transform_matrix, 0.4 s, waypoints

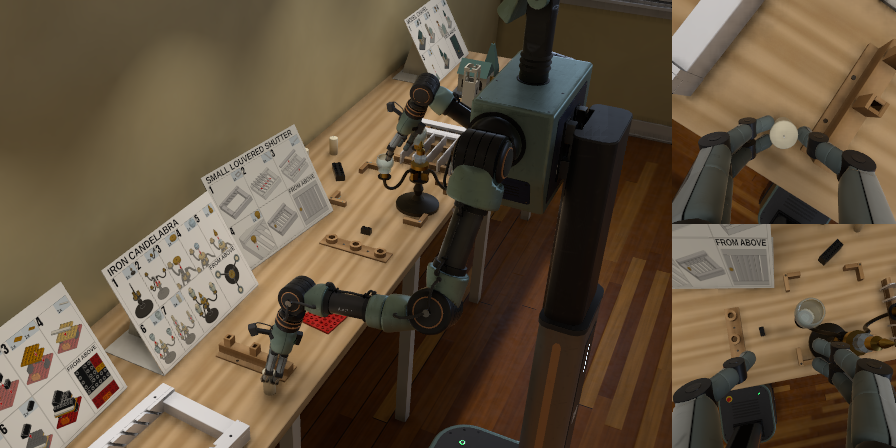R 508 -348 277, 36 -9 -93, -11 -99 6, 62, tips 0 -40 146, 12 39 147, -12 39 147. L 469 430 62, 26 16 -95, 51 -86 0, 24, tips 0 22 145, 12 -19 147, -12 -20 146. Base. Camera -362 1670 1424, 39 -74 -54, -88 -47 0
right matrix: 0.926 -0.111 0.360 0.508 -0.083 -0.992 -0.092 -0.348 0.367 0.056 -0.928 0.277; gripper: 0.062; thumb: 0.000 -0.040 0.146; index: 0.012 0.039 0.147; middle: -0.012 0.039 0.147
left matrix: 0.818 0.511 0.264 0.469 0.487 -0.859 0.156 0.430 0.307 0.001 -0.952 0.062; gripper: 0.024; thumb: 0.000 0.022 0.145; index: 0.012 -0.019 0.147; middle: -0.012 -0.020 0.146
base: 0.000 0.000 0.000

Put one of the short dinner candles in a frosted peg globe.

right matrix: 0.926 -0.122 0.358 0.508 -0.094 -0.991 -0.094 -0.348 0.366 0.053 -0.929 0.277; gripper: 0.063
left matrix: 0.822 0.504 0.266 0.469 0.480 -0.864 0.154 0.430 0.308 0.001 -0.951 0.069; gripper: 0.008; thumb: 0.000 0.016 0.143; index: 0.012 -0.015 0.146; middle: -0.012 -0.014 0.145
base: 0.000 0.000 0.001
